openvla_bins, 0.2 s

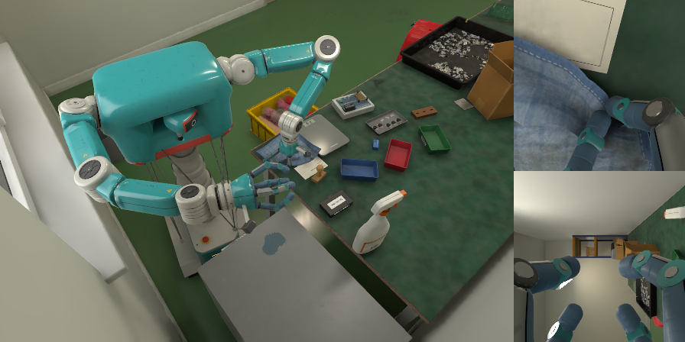R 68 28 741, 97 -21 8, -11 -12 99, 44, tips 0 -29 123, 28 0 123, 0 29 123, -28 0 123. L 129 -40 1336, 4 62 78, 4 78 -62, 0, tips 0 16 124, 96 0 109, 0 3 123, -96 0 109. Camera 1756, -5 -62 -79

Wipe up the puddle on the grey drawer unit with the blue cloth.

128 128 128 128 128 128 89 128 128 128 128 128 128 128 128 128 128 128 128 128 128 128 128 128 128 0 128 125 128 128 128 128 128 125 128 128 128 128
